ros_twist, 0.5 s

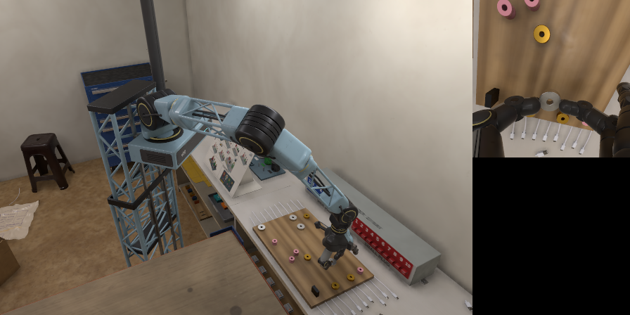R 788 -38 83, 0 1 -100, 52 85 1, 27, tips 0 -28 158, 30 111 168, 0 22 160, -30 110 168. Base. Camera 759 -1016 1156, -30 79 -53, 94 34 -2

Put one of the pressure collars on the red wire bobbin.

twist: {linear: {x: -0.116, y: 0.164, z: 0.143}, angular: {x: -0.01, y: 0.01, z: 0.01}}
gripper: {position: 0.012}
thumb: {thumb_x: 0.000, thumb_y: 0.000, thumb_z: 0.000}
index: {index_x: 0.000, index_y: 0.000, index_z: 0.000}
middle: {middle_x: 0.000, middle_y: 0.000, middle_z: 0.000}
ring: {ring_x: 0.000, ring_y: 0.000, ring_z: 0.000}
cmd_vel: {linear: {x: 0.000, y: 0.000}, angular: {z: 0.000}}
